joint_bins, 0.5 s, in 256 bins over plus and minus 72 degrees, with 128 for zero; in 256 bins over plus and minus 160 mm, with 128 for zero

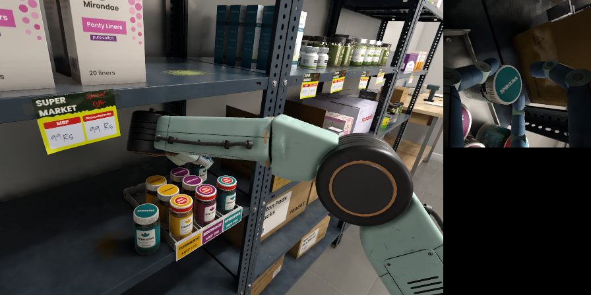R joints -29 23 64 -68 83 157, 644 68 997, 47 -74 -49, -60 -67 44, 46, tips 0 -33 147, 21 13 145, -29 19 147. Torso joints 19. Base. Camera 104 416 1295, 72 -57 -40, -59 -80 8

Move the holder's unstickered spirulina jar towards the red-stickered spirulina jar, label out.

128 138 110 131 146 129 56 128 128 128 128 128 128 128 128 128 128 128 128 128
